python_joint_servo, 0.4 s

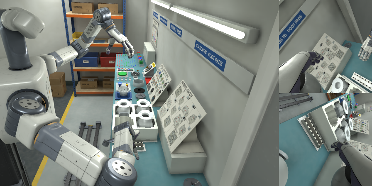R joints 68 49 -96 117 41 -44 -3, 492 -111 198, 41 -18 -89, 21 97 -10, 96, tips 15 -36 106, 21 130 107, 4 131 108, -12 131 104, -30 123 86. L joints 90 49 -45 105 95 -98 13, 490 193 607, 0 0 -100, -71 71 0, 96, tips 15 21 118, 21 -115 119, 4 -115 120, -12 -116 117, -28 -113 96. Torso joints 861. Base. Camera 204 -817 929, 34 82 -47, 93 -36 4
right.servo_j([1.182, 0.857, -1.675, 2.048, 0.717, -0.766, -0.053])
right.gripper.move(0.096)
right.move_thumb(0.015, -0.036, 0.106)
right.move_index(0.021, 0.130, 0.107)
right.move_middle(0.004, 0.131, 0.108)
right.move_ring(-0.012, 0.131, 0.104)
right.move_little(-0.030, 0.123, 0.086)
left.servo_j([1.578, 0.853, -0.781, 1.835, 1.654, -1.702, 0.225])
left.gripper.move(0.096)
left.move_thumb(0.015, 0.021, 0.118)
left.move_index(0.021, -0.115, 0.119)
left.move_middle(0.004, -0.115, 0.120)
left.move_ring(-0.012, -0.116, 0.117)
left.move_little(-0.028, -0.113, 0.096)
torso.move(0.861)
base.move(0.000, 0.000, 0.000)

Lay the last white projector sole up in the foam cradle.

right.servo_j([1.235, 0.979, -1.773, 2.029, 1.316, -0.712, -0.405])
right.move_thumb(0.015, -0.036, 0.107)
right.move_index(0.021, 0.131, 0.107)
right.move_little(-0.031, 0.125, 0.084)
left.servo_j([1.578, 0.853, -0.781, 1.834, 1.653, -1.702, 0.224])
left.move_index(0.022, -0.115, 0.119)
left.move_ring(-0.013, -0.117, 0.116)
left.move_little(-0.029, -0.113, 0.096)
